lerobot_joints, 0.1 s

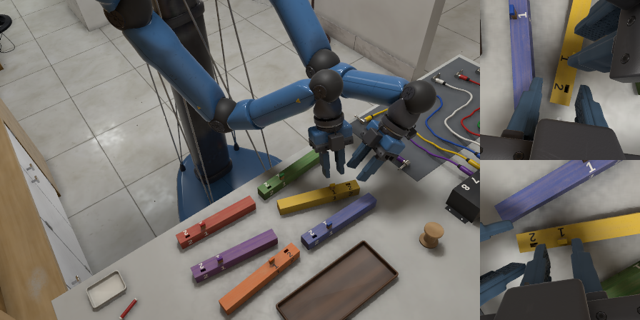R joints -30 29 98 -18 -113 45, 571 -5 898, 32 -14 -94, -41 -91 -1, 27. L joints -5 39 74 39 -113 -92, 612 43 893, -14 -57 -81, -93 35 -9, 39. Torso joints 582. Camera 970 -519 1688, -56 34 -75, 62 78 -10
{"right_j1.pos": -30.0, "right_j2.pos": 28.9, "right_j3.pos": 97.9, "right_j4.pos": -17.9, "right_j5.pos": -113.1, "right_j6.pos": 45.4, "right_grip.pos": 29, "left_j1.pos": -4.5, "left_j2.pos": 38.8, "left_j3.pos": 73.6, "left_j4.pos": 39.3, "left_j5.pos": -113.1, "left_j6.pos": -92.1, "left_grip.pos": 42, "t1.pos": 582.4}

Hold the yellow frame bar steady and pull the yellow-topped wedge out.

{"right_j1.pos": -30.0, "right_j2.pos": 28.8, "right_j3.pos": 97.7, "right_j4.pos": -17.9, "right_j5.pos": -112.9, "right_j6.pos": 45.4, "right_grip.pos": 29, "left_j1.pos": -4.5, "left_j2.pos": 38.9, "left_j3.pos": 73.3, "left_j4.pos": 39.3, "left_j5.pos": -113.0, "left_j6.pos": -92.2, "left_grip.pos": 42, "t1.pos": 582.9}
